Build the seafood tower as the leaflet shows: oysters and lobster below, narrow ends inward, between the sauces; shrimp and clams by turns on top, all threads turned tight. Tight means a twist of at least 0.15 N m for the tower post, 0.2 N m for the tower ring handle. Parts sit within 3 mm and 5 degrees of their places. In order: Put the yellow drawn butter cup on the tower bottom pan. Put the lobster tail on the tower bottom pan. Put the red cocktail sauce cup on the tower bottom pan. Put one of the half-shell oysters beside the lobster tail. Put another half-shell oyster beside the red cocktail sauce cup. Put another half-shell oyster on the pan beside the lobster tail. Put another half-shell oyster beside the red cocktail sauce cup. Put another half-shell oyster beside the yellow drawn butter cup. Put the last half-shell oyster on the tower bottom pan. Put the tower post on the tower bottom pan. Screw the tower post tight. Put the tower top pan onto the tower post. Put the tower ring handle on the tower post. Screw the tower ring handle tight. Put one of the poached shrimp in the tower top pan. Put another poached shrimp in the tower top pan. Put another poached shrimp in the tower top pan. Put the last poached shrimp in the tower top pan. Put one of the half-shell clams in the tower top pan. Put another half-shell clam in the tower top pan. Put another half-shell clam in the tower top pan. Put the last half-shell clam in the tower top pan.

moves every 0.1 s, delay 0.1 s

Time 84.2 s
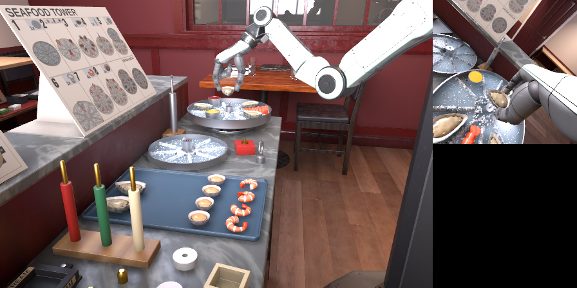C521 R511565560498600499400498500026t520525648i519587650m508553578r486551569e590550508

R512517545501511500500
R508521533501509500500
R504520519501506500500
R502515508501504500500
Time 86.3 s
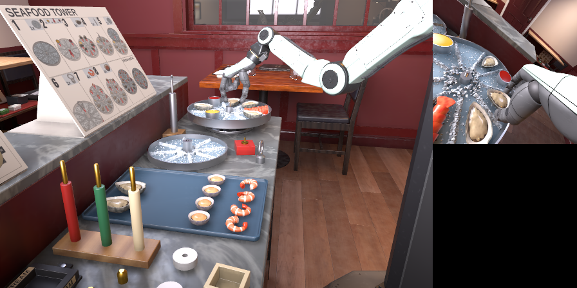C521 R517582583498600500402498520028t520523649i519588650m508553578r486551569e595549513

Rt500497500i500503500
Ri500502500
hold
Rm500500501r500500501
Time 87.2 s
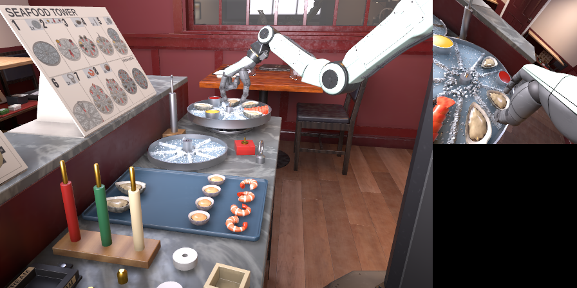C521 R517580583498600500402498520032t519520649i519591650m508553579r486551570e595549513

R496472489500497500500m500500507r500499506
R491473478500495500500m500500507r501499506
R486478466500492500500m500500506r501499505
R481484455500489500500r500499504
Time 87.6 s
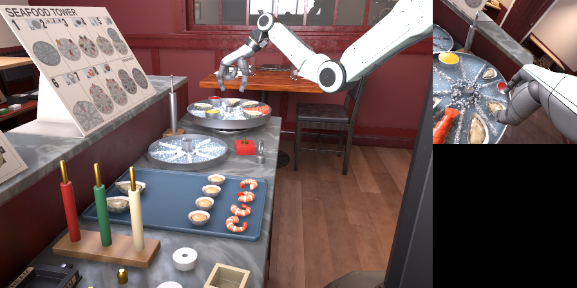C521 R514569575498600501401498514033t519520649i519592650m508552586r486549576e592548513

R479489448499488500500
R478495445499487500500r500500501
R477498445499487500500m500500501
R477501445499487499500
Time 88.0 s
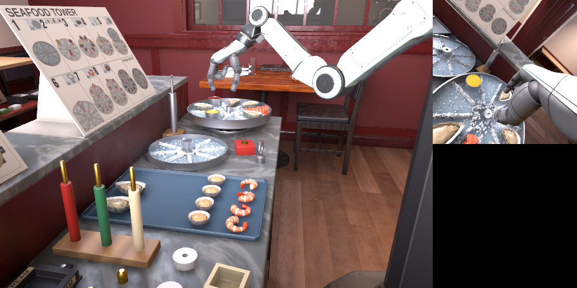C521 R504565553498600501400498496033t519520649i519592650m508552589r486549579e588550506

R477503445500487500500
R477505445500487500500
R478506445499487500500
R478506445499487500500
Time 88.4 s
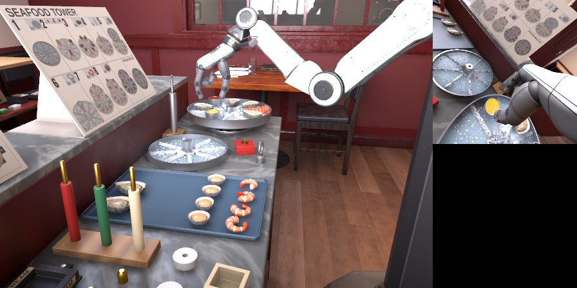C521 R494566528498600501403499476033t519520649i519592650m508552590r487549579e582553496

R478507445499487500500
R478508445499487500500
R477509446500487500500
R477510446500487501500
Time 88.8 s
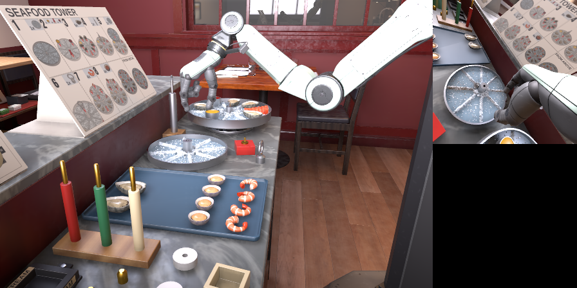C521 R484570504499600500410499457033t519520649i519592650m508552590r487549579e577554487

R478510446499487501500
R478510446499488500500
R478510446499488500500
R478511446500487501500
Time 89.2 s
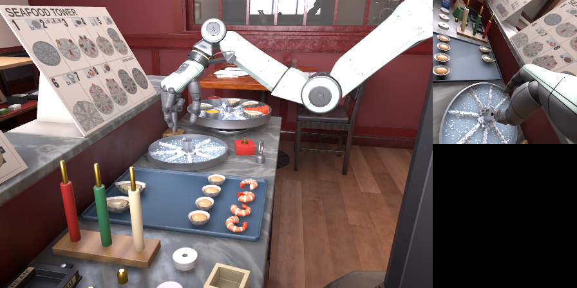C521 R474574480499600499420499440033t519520649i519592650m508552590r487549579e571552477

R478512446500487501500
R478512446499487501500
R478512446499488501500
R478512447500488501500
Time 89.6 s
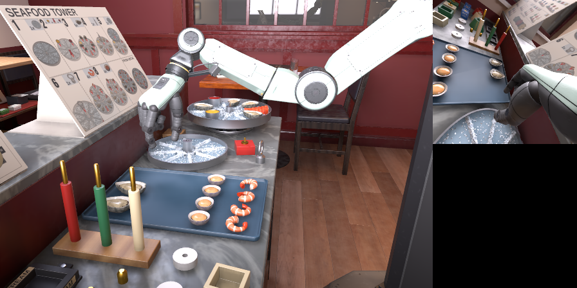C521 R464580456499600499433499425033t519520649i519592650m508552590r487549579e563548468

R478513448500488501500
R479512451499489501500
R482510457499490501500
R487507470500493501500
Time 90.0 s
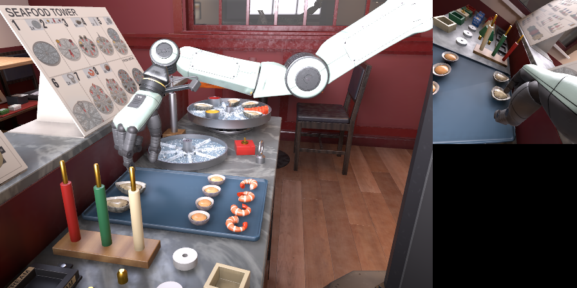C521 R455585433500600499448499415033t519520649i519592650m508552590r487549579e553538459

R492504483500496501500
R496502493
R499500499
hold
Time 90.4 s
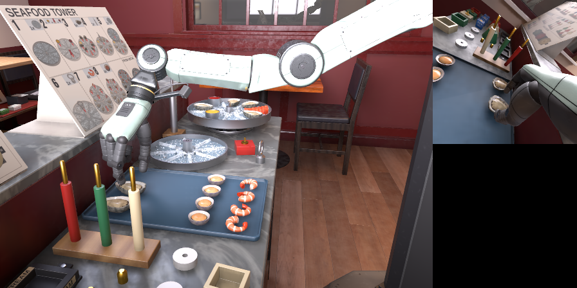C521 R452587426499600499453499412033t519520649i519592650m508552590r487549579e548530454

hold
hold
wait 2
R500504500500499500500
R500509500
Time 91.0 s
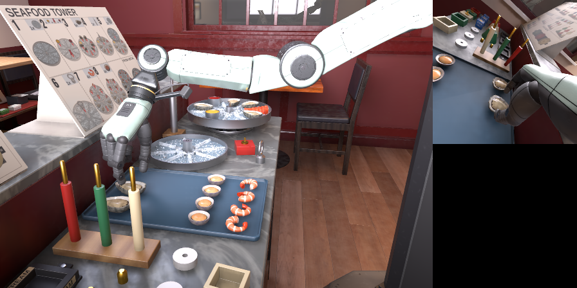C521 R452587426499600499453498412033t519520649i519592650m508552590r487549579e549531455

R501514500
R501516500
R500512500
R500506500
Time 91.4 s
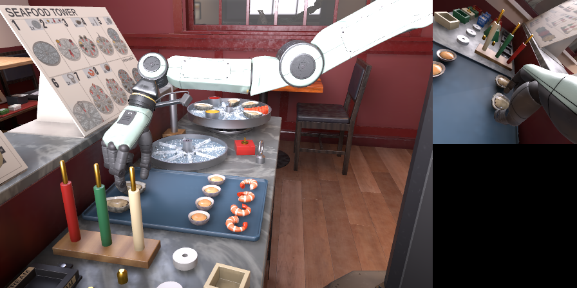C521 R452593426499600499453498412033t519520649i519592650m508552590r487549579e548530455

R500503500
hold
hold
Rt500502500i500498500
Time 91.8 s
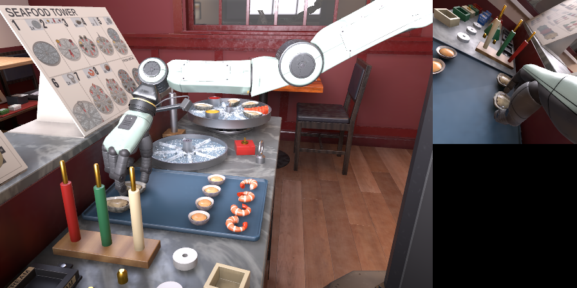C521 R452594426499600499453498412033t519520649i519592650m508552590r487549579e548530455

Rt500505500i500495500
hold
Rt500504500i500495500
Rt500501500i500498500
Rt500504499i501495499m500500498r500500498
Rt500506499i501494499m500499496r500500496
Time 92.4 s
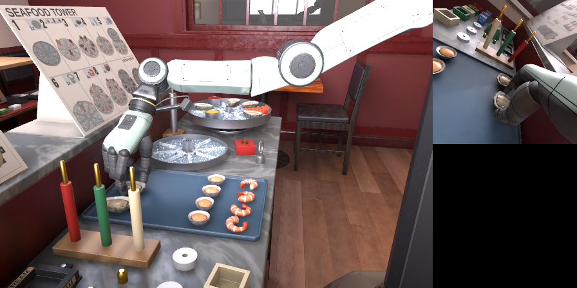C521 R452594426499600499453498412027t520523649i519588650m508552590r487549579e548530455

Rt500507499i501493499
Rm500500496r500500496
Rm500500496r500500497
Rm500500496r500500497
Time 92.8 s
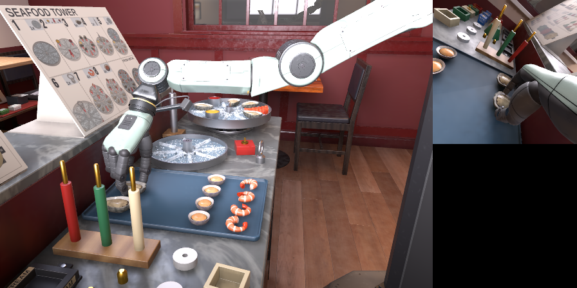C521 R452595426499600499453498412026t519524648i520587650m508551585r487549575e548530455

R500498500m500500496r500501497
R500492500500501500500
R501486501500502500500
R504483504500506500500t501507499m500501498r500501498
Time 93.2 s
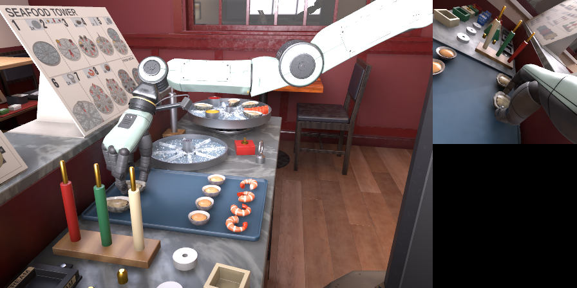C521 R452593426499600499453498412026t519524649i520587650m508552580r487549571e548530455

R506482508500510500500
R508482511500512500500
R511483516500514499500
R515485521500516499500
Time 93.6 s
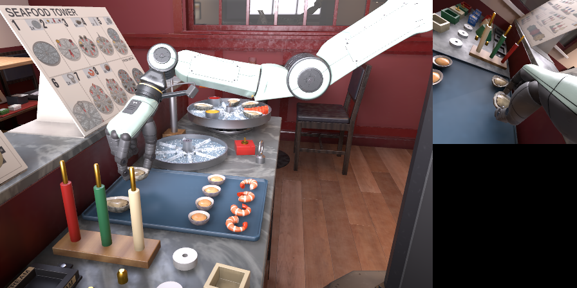C521 R454585429498600499442498419027t520524648i520587650m508553578r487550569e554539455

R516485523500517500500
R518485529500519500500
R521485536500523499500
R523486541500526499500
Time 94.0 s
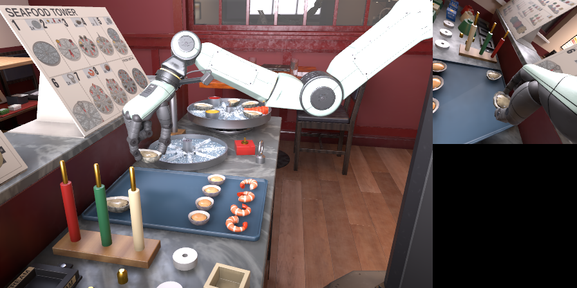C521 R462578440498600499422498437027t520524648i520587650m508553578r487550569e564550458

R523487544500527499500
R522489546500527499500
R521490547501528499500
R519492548501528499500
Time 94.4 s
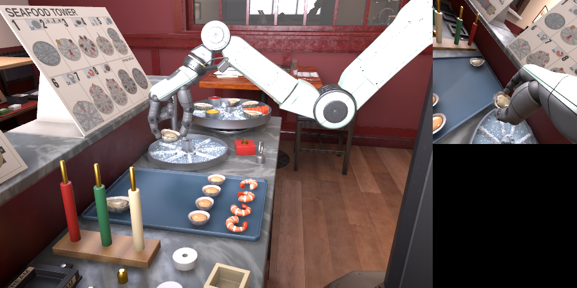C521 R472573459498600499404498473027t520524648i520587650m508553578r487550569e574559462

R517493549501527499500
R515494550501527499500
R513494550501528499500
R511496551501528499500
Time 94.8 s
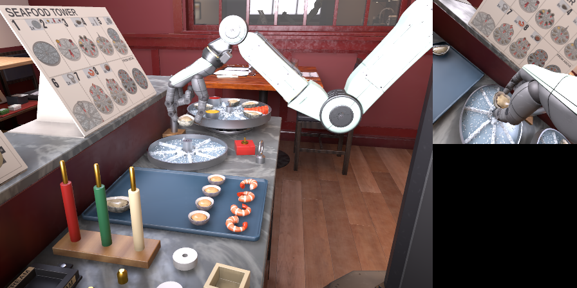C521 R480569480498600499401498515027t520524648i520587650m508553578r487550569e580562465

R509497552501527499500
R507498552501527499500
R505499552501528500500
R503500553501528500500
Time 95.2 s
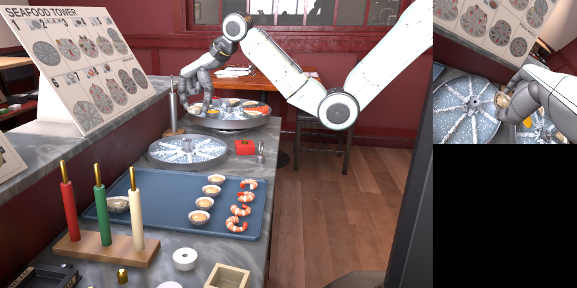C521 R484568503498600500416499555027t520524648i520587650m508553578r487550569e580561470

R502502553501528499500
R500504553501528499500
R498507552501527499500
R497510549502526500500
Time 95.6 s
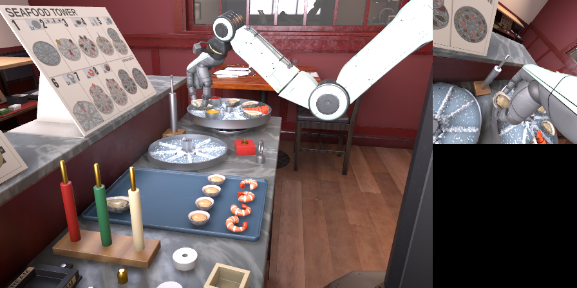C521 R486568526499600500447499585027t520524648i520587650m508553578r487550569e575556476

R496513543502524500500
R496515530501519499500
R497514516501512500500
R498510506501506500500
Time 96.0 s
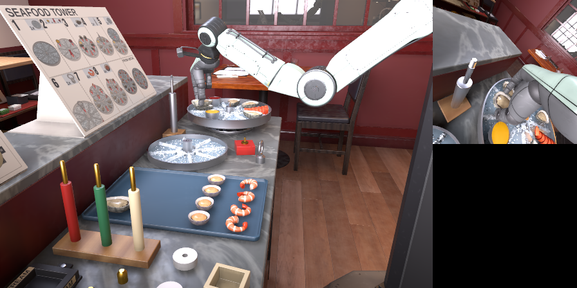C521 R485574544500600501479499598027t520524648i520587650m508553578r487550569e569548483

hold
R500501500
R500500500
hold
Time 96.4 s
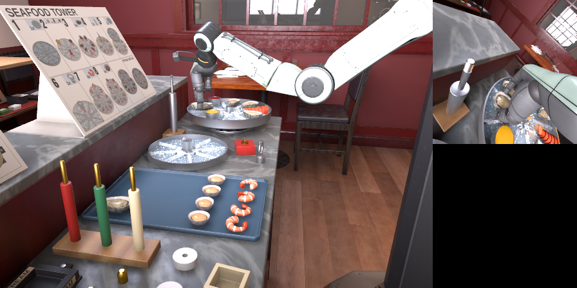C521 R484576546500600501485499599027t520524648i520587650m508553578r487550569e568548483

hold
R500500500
R500503500
R501506500
R501509500
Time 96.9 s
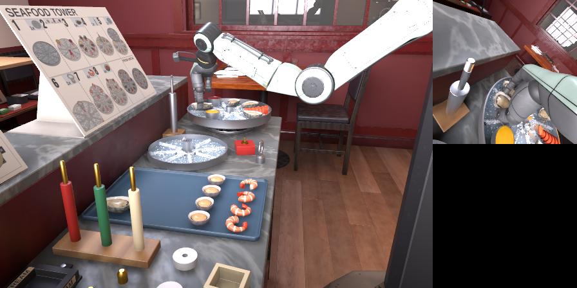C521 R484577546500600502485498599027t520524648i520587650m508553578r487550569e568548483

R501510500500501500500
R501508500
R500505499t500505499i500496499m500501500
Rt500502500i500499500m500501500
